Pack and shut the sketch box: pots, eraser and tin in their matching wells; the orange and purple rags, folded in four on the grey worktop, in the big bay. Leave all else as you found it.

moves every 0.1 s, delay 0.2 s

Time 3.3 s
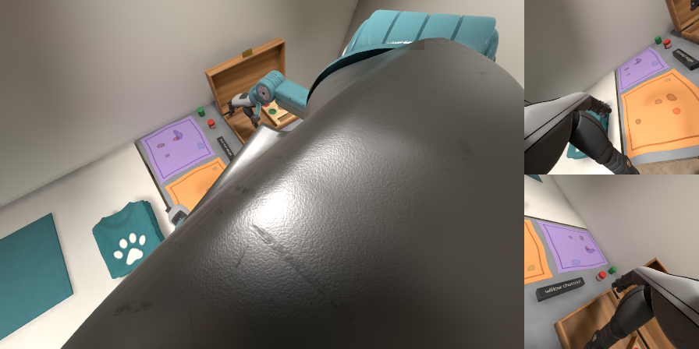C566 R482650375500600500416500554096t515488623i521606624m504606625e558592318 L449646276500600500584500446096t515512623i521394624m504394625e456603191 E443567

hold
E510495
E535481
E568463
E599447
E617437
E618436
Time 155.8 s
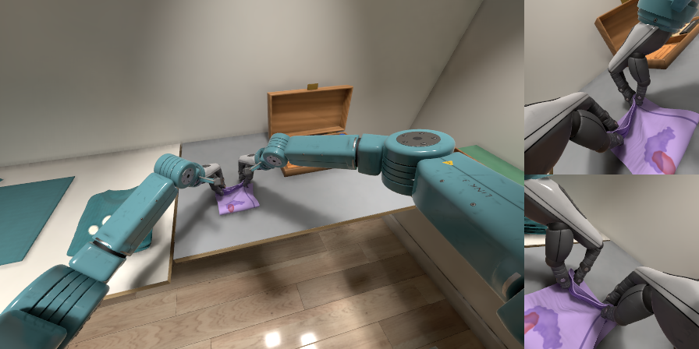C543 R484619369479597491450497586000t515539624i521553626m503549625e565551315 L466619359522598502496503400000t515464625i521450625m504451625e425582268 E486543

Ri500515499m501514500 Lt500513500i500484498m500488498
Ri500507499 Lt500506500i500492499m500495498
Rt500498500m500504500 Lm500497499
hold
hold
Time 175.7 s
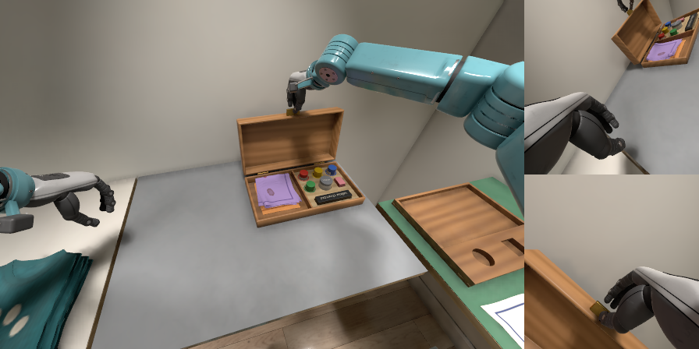C543 R524565396492596526476473593014t515533624i521562625m504563625e589526309 L414583310500600500482500402020t515471624i521436625m504435625e369540226 E486543

R516503445509496512500t501507498i499494498m500497499
R517511442509496513500t502518493i499487495m500494497e552519459
R516518443510495513500t501513495i500490496m500496498e545521456
R515525445510494513500t499490503i501504502m500503502e540523453
R514531448509494512500t499488504i501505502e532520455
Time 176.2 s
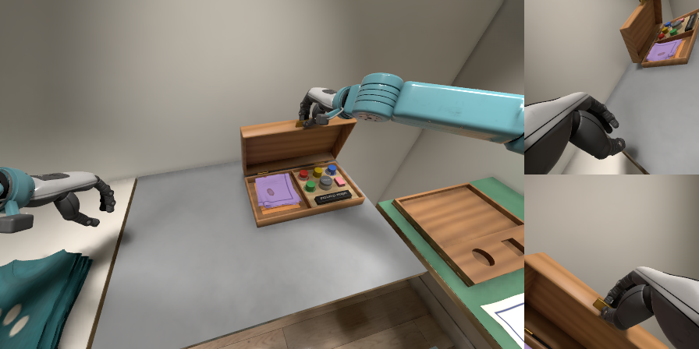C543 R532567371472587540478454586001t516541621i521558624m504558623e616535290 L414583310500600500482500402020t515471624i521436625m504435625e368540226 E486543

R512535455509494510500t499487503i500505502m500504502
R510536462509495508500t499496501i500502500m500501500
R509539467509497506500t500501500i500499500
R507543471510498505500i500499500
R506544475511499504500t500503500
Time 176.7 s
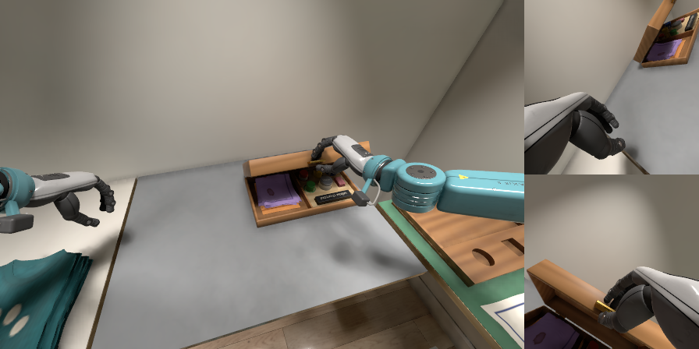C543 R538583347453572551481436574017t515530625i521562625m504561625e627543272 L414583310500600500482500402020t515471624i521436625m504435625e368540226 E486543

R504540481509499502500m500501501
R502535488508500502500t501503499
R501532492507500502500t501503499m500501501
R501529495506500501500t501503499 L500500500
R500523498505500501500
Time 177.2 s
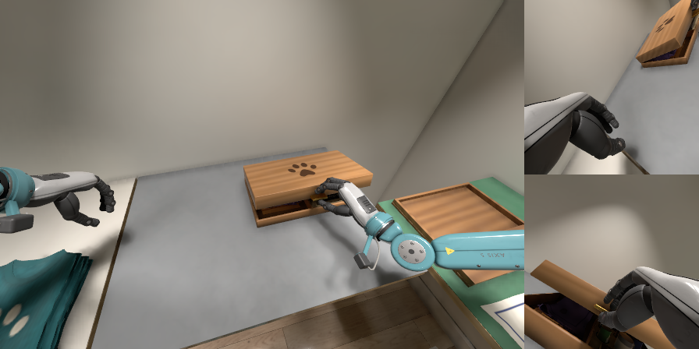C543 R541604336448560561484423562015t515531625i521562626m504560625e624553275 L414583310500600500482500402020t515471624i521436625m504435625e368540226 E486543

R500519501504500501500t500503499m500502501
R500515503503500500500
R500511503502500500500
R499506503t500499500m500503501
hold
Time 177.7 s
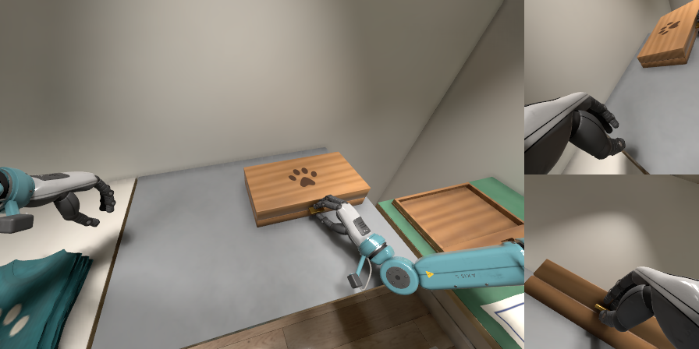C543 R541614334447554565485418556012t515534624i521562626m504561625e621560277 L414583310500600500482500402020t515471624i521436625m504435625e368540226 E486543

R499503504t500498501
hold
R500502503498501499500t500494501i500505500m500505501
R501502498495501498500t500492500i500508500m499509500
R503498492490499496500m499509500
R505490484485497494500
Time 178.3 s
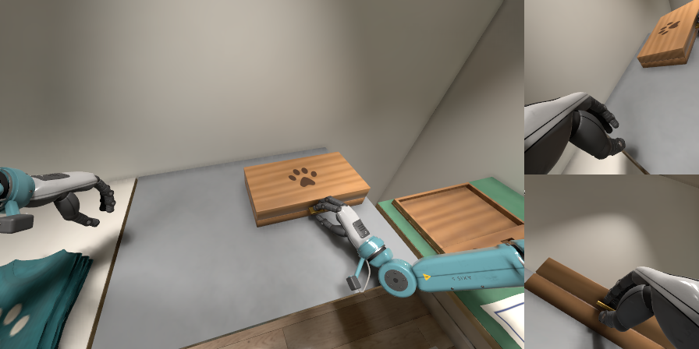C543 R541615333447555565486419557020t515530625i521564626m504566626e621560277 L414583310500600500482500402020t515471624i521436625m504435625e368540226 E486543

R506479480481494492500m500500499
R506468482478490490500m501497500
R504464486479487490500m501497500
R502471489484488493500m500498500
R501480493489491495500
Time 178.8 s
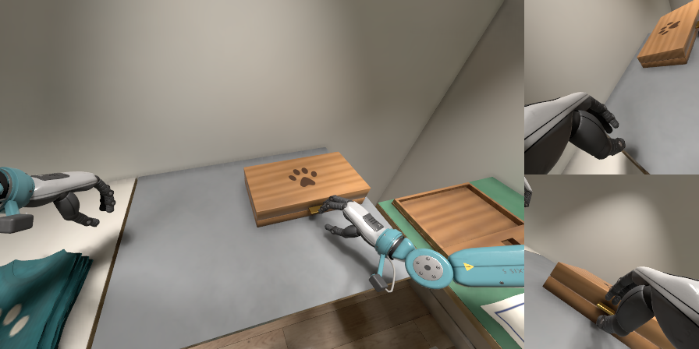C543 R544606324452579538469444576031t515524624i521569626m504571626e631540263 L414583310500600500482500402020t515471624i521436625m504435625e368540226 E486543

R501485495491494496500
R501485495491494496500
R501484495492494496500e498475501
R502484496492494496500
R502484496491494496500
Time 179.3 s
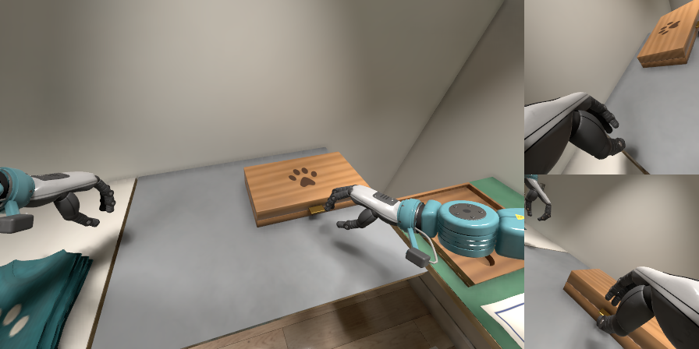C543 R545596319456588515452463580030t515524624i521569626m504570625e632529258 L414583310500600500482500402020t515471624i521436625m504435625e368540226 E486543

R501483496491494497500
R500483496492494496500
R500484496492494496500
R500486496493494497500
R499489497494496498500
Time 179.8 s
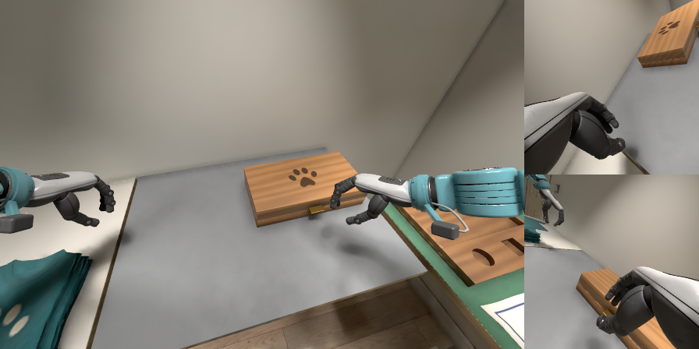C543 R546587316462593496441479578030t515524624i521569626m504570625e623503264 L414583310499600500482500402020t515471624i521436625m504435625e368540226 E486543

R500494499497498499500
R500499499
hold
hold
hold
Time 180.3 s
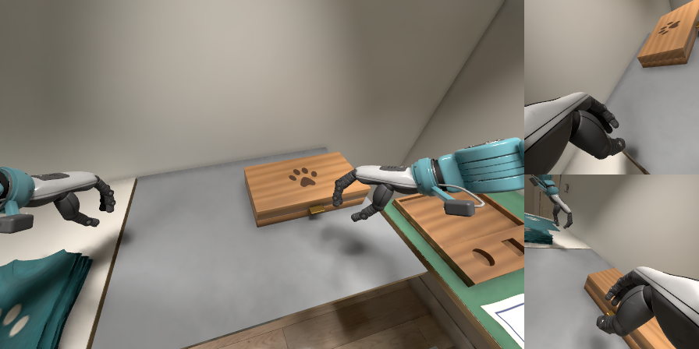C543 R546584314465593488437486576030t515524624i521569626m504570625e617495266 L414583310500600500482500402020t515471624i521436625m504435625e368540226 E486543

L500500500
hold
hold
hold
hold
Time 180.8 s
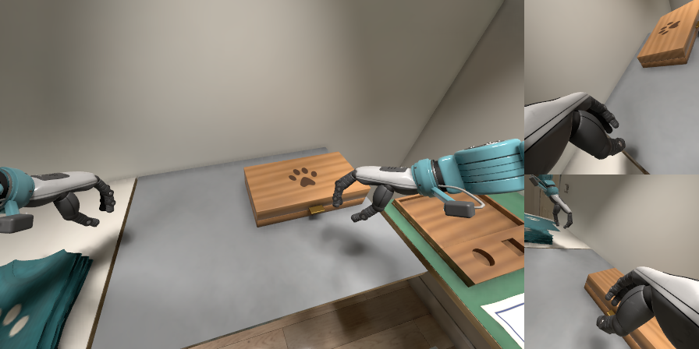C543 R546584314465593488437486576030t515524624i521569626m504570625e617495266 L414583310500600500482500402020t515471624i521436625m504435625e368540226 E486543

hold
hold
hold
hold
hold
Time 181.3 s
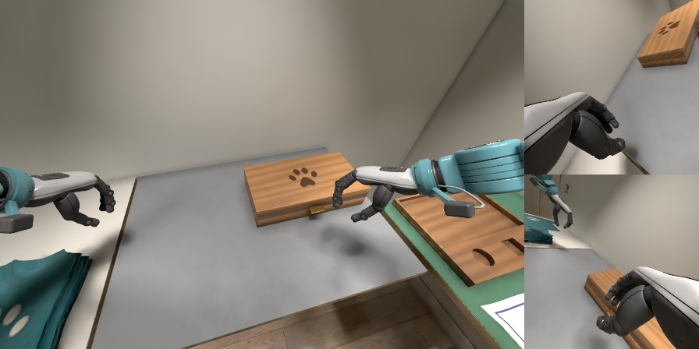C543 R546584314465593488437486576030t515524624i521569626m504570625e617495266 L414583310500600500482500402020t515471624i521436625m504435625e368540226 E486543

done
